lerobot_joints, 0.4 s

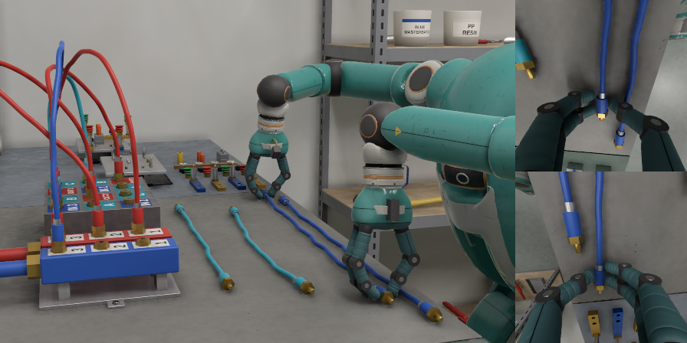R joints 56 91 -31 122 83 -92 49, 415 -376 18, 5 -14 -99, 100 -2 5, 13, tips 0 -18 146, 12 13 147, -12 12 147. L joints 82 76 -55 126 82 -97 68, 425 257 18, 6 15 -99, -100 2 -5, 17, tips 0 19 145, 12 -17 147, -12 -14 146. Torso joints 405. Base. Camera 866 1157 395, -27 -94 -20, -96 27 0
{"right_j1.pos": 55.6, "right_j2.pos": 90.5, "right_j3.pos": -31.2, "right_j4.pos": 122.4, "right_j5.pos": 82.7, "right_j6.pos": -92.4, "right_j7.pos": 49.1, "right_grip.pos": 10, "right_thumb_x.pos": 0.0, "right_thumb_y.pos": -17.5, "right_thumb_z.pos": 145.6, "right_index_x.pos": 11.5, "right_index_y.pos": 13.2, "right_index_z.pos": 146.6, "right_middle_x.pos": -11.5, "right_middle_y.pos": 12.2, "right_middle_z.pos": 147.3, "left_j1.pos": 82.5, "left_j2.pos": 75.6, "left_j3.pos": -55.4, "left_j4.pos": 125.6, "left_j5.pos": 81.7, "left_j6.pos": -97.3, "left_j7.pos": 67.6, "left_grip.pos": 13, "left_thumb_x.pos": 0.0, "left_thumb_y.pos": 18.6, "left_thumb_z.pos": 145.1, "left_index_x.pos": 11.5, "left_index_y.pos": -16.5, "left_index_z.pos": 146.6, "left_middle_x.pos": -11.5, "left_middle_y.pos": -14.1, "left_middle_z.pos": 146.4, "t1.pos": 404.7, "forward.pos": 0.0, "left.pos": 0.0, "turn_left.pos": 0.0}

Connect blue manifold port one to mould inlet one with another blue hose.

{"right_j1.pos": 55.5, "right_j2.pos": 90.3, "right_j3.pos": -31.3, "right_j4.pos": 122.3, "right_j5.pos": 82.1, "right_j6.pos": -92.0, "right_j7.pos": 49.2, "right_grip.pos": 0, "right_thumb_x.pos": 0.0, "right_thumb_y.pos": 2.9, "right_thumb_z.pos": 136.7, "right_index_x.pos": 11.5, "right_index_y.pos": -1.2, "right_index_z.pos": 140.8, "right_middle_x.pos": -11.5, "right_middle_y.pos": -5.0, "right_middle_z.pos": 140.1, "left_j1.pos": 81.9, "left_j2.pos": 75.2, "left_j3.pos": -56.0, "left_j4.pos": 125.4, "left_j5.pos": 80.3, "left_j6.pos": -96.6, "left_j7.pos": 67.8, "left_grip.pos": 9, "left_thumb_x.pos": 0.0, "left_thumb_y.pos": 19.1, "left_thumb_z.pos": 145.1, "left_index_x.pos": 11.5, "left_index_y.pos": -10.6, "left_index_z.pos": 146.5, "left_middle_x.pos": -11.5, "left_middle_y.pos": -13.2, "left_middle_z.pos": 146.8, "t1.pos": 403.8, "forward.pos": 0.2, "left.pos": -0.1, "turn_left.pos": 0.0}
